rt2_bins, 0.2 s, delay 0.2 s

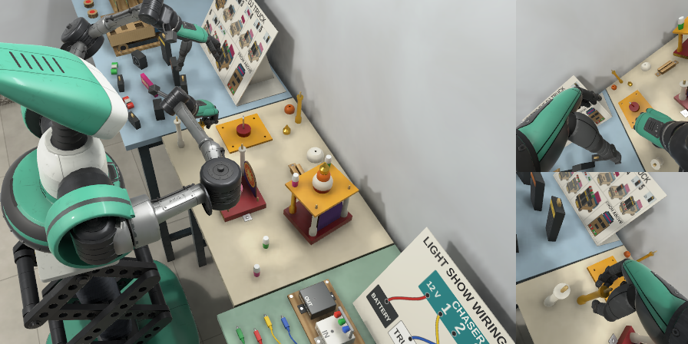R 416 219 96, 0 0 -100, 86 50 0, 24, tips 15 27 124, 24 65 125, 6 66 125, -10 41 66, -22 39 59. L 442 271 301, 0 0 -100, -100 0 0, 96, tips 15 12 123, 21 -106 124, 4 -106 125, -13 -107 122, -28 -104 102. Base. Camera 126 -907 1265, 25 59 -77, 92 -39 0

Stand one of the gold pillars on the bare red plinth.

0 128 128 128 128 128 128 223 128 130 128 128 126 128 128 126 128 128 128 128 128 128 128 128 128 128 128 128 128 0 128 128 128 128 128 128 128 128 128 128 128 128 128 128 128 128 128 128
